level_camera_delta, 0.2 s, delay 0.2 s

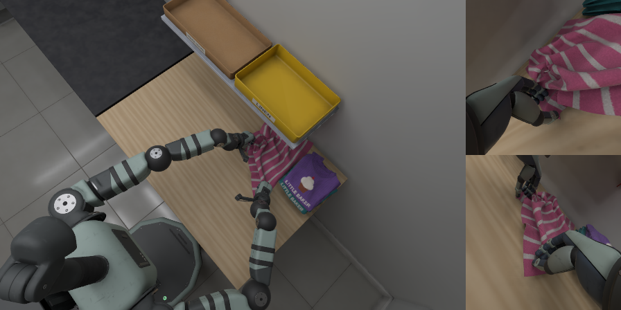R 172 1123 227, -11 99 11, 54 -3 84, 5, tips 13 30 105, 18 49 105, 3 48 105, -10 49 102. L 131 1130 432, 11 99 -8, -65 1 -76, 33, tips 12 -16 105, 17 -62 105, 3 -62 105, -10 -62 102. Base. Camera 1963, 5 95 32, 100 -6 0

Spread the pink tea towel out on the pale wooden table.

R499506500500501500529t500484500i500515500m500516500r500515500 L500503500499500501501t500500500i500500500m500500500r500500500 B500500500
